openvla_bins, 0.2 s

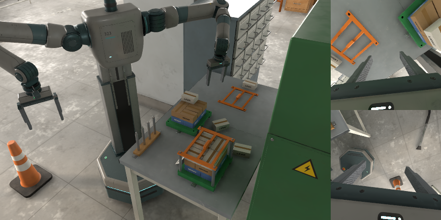R -545 53 1264, 5 79 61, -90 30 -32, 128. L 303 -174 1691, -2 70 71, -92 26 -28, 89. Base. Camera 1070, -4 -79 -61

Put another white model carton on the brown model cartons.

128 128 128 128 128 128 255 159 122 148 129 152 146 185 128 128 128
